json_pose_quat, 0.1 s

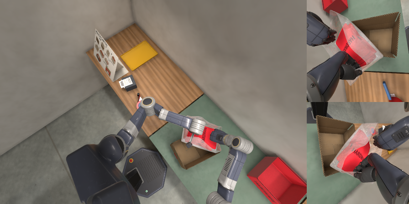R 615 -33 329, 39 -14 -91, -53 77 -35, 0, tips 14 40 125, 22 49 125, 4 48 126, -12 47 121, -28 49 109. L 498 121 328, -17 53 -83, -56 64 52, 0, tips 15 -41 125, 20 -52 126, 5 -48 126, -13 -48 122, -28 -49 109. Base. Camera 262 87 1266, 14 31 -94, 86 -51 -4
{"right": {"position": [0.615, -0.033, 0.329], "rotation": [0.166, -0.309, 0.927, -0.132], "gripper": 0.000, "thumb": [0.014, 0.040, 0.125], "index": [0.022, 0.049, 0.125], "middle": [0.004, 0.048, 0.126], "ring": [-0.012, 0.047, 0.121], "little": [-0.028, 0.049, 0.109]}, "left": {"position": [0.498, 0.121, 0.328], "rotation": [0.004, -0.308, 0.906, 0.290], "gripper": 0.000, "thumb": [0.015, -0.041, 0.125], "index": [0.020, -0.052, 0.126], "middle": [0.005, -0.048, 0.126], "ring": [-0.013, -0.048, 0.122], "little": [-0.028, -0.049, 0.109]}, "base": [0.000, 0.000, 0.000]}

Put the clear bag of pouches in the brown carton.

{"right": {"position": [0.612, -0.033, 0.321], "rotation": [0.172, -0.376, 0.901, -0.136], "thumb": [0.016, 0.057, 0.119], "index": [0.021, 0.041, 0.123], "middle": [0.005, 0.043, 0.124]}, "left": {"position": [0.477, 0.102, 0.321], "rotation": [-0.037, -0.362, 0.891, 0.271], "thumb": [0.016, -0.058, 0.119], "index": [0.020, -0.041, 0.122], "middle": [0.004, -0.043, 0.124]}}
